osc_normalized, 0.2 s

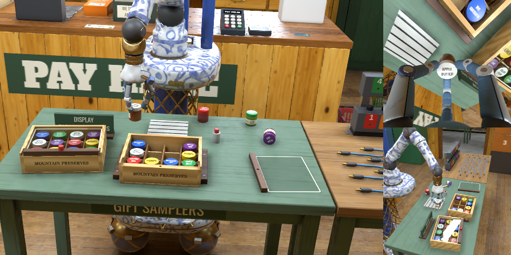R 497 -85 133, -1 1 -100, 21 -98 -1, 37, tips 0 -27 146, 23 13 146, -23 13 146. Base. Camera 1962 109 760, -90 0 -43, -2 100 4

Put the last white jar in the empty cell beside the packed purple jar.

[0.097, 0.103, 0.002, 0.012, 0.005, 0.471, 0.69, 0.000, 0.000, 0.000, 0.000, 0.000, 0.000, 0.000, 0.000, 0.000, 0.000, 0.000, 0.000]
